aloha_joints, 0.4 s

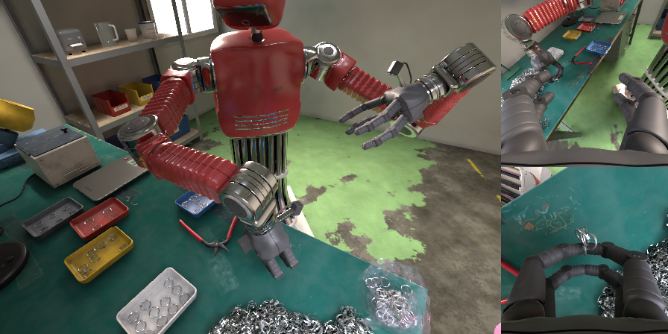R joints 96 20 -78 65 -90 90 -157, 663 -89 717, -9 20 -98, 93 36 -1, 0, tips 18 -6 130, 18 8 130, -18 6 131, -18 -5 131. L joints 67 40 -20 105 -67 92 -143, 516 141 928, -8 -86 -50, -95 22 -23, 102, tips 18 59 147, 18 -59 147, -18 -59 147, -18 59 147. Torso joints 212. Camera 979 -168 1207, -81 10 -58, 17 98 -6
[1.165, 0.707, -0.349, 1.832, -1.168, 1.606, -2.503, 0.81, 0.018, 0.059, 0.147, 0.018, -0.059, 0.147, -0.018, -0.059, 0.147, -0.018, 0.059, 0.147, 1.676, 0.357, -1.362, 1.140, -1.565, 1.573, -2.739, 0.00, 0.018, -0.006, 0.130, 0.018, 0.008, 0.130, -0.018, 0.006, 0.131, -0.018, -0.005, 0.131, 0.212]

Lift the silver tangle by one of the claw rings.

[1.164, 0.639, -0.416, 1.734, -1.246, 1.571, -2.527, 0.60, 0.018, 0.049, 0.146, 0.018, -0.041, 0.142, -0.018, -0.041, 0.142, -0.018, 0.041, 0.142, 1.610, 0.403, -1.271, 1.107, -1.445, 1.532, -2.737, 0.00, 0.018, 0.006, 0.122, 0.018, -0.011, 0.116, -0.018, -0.015, 0.115, -0.018, 0.016, 0.116, 0.212]
